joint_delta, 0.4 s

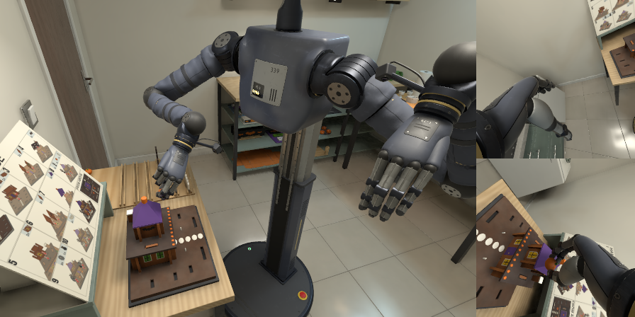R joints 49 38 -81 128 8 -77 21, 459 -76 223, 48 -33 -81, 57 82 0, 18, tips 14 28 124, 24 63 126, 6 58 125, -10 43 55, -22 42 50. L joints -22 56 73 139 86 -109 18, 288 426 447, 0 0 -100, -100 0 0, 96, tips 15 12 123, 21 -106 124, 4 -106 125, -13 -107 122, -28 -104 102. Torso joints 898. Base. Camera 720 514 731, -58 -61 -54, -73 68 3

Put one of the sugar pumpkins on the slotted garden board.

R428366439343376534541485t502512497i498490497m500498499r500499500l500500500 B500500500
